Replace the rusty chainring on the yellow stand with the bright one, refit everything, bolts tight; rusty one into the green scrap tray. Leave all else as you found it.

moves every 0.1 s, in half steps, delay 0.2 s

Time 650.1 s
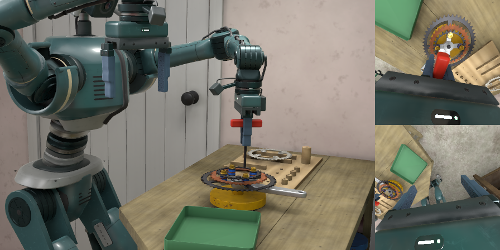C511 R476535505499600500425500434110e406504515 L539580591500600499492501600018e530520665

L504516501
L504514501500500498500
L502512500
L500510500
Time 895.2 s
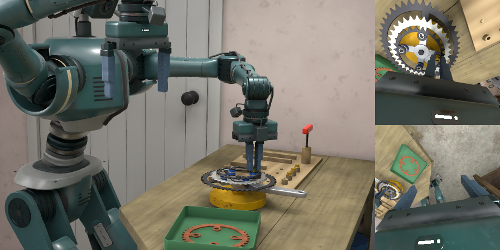C511 R476535505499600500425500434110e406503516 L546600605500600500595500532012e535539678

hold
hold
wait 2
L502490502500494500500
L505480507500486500500
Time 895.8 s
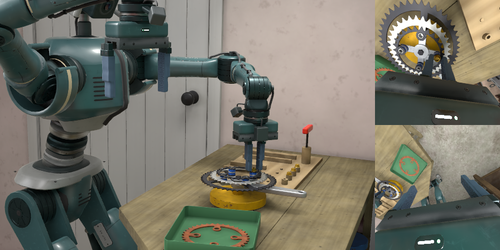C511 R476535505499600500425500434110e406503516 L547600605500600500595500532020e535539678

L517478522500462500500
L531480536500434500503
L542488550500412500500e503490541
L547496557500400500500e500490546
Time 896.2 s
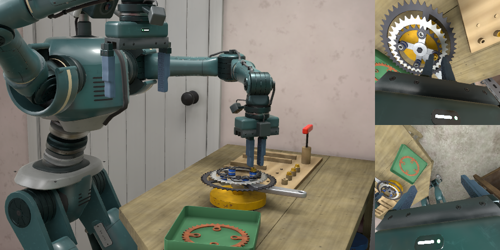C511 R476535505499600500425500434110e406503516 L549597608500600500586499552020e536538682

L549500559500394500500e500496544
L551500559500392500500e498498546
L550500561500392500500
L550502561500392500500
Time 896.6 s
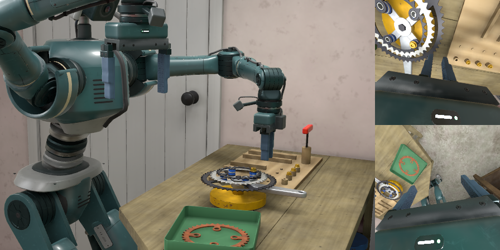C511 R476536505499600500425500434110e406504516 L558596619500600500536500593023e536537690

L551500557500394500500
L549504557500396500500e496500530
L543516554502404500500e497500522
L538530545500416500500e498508518
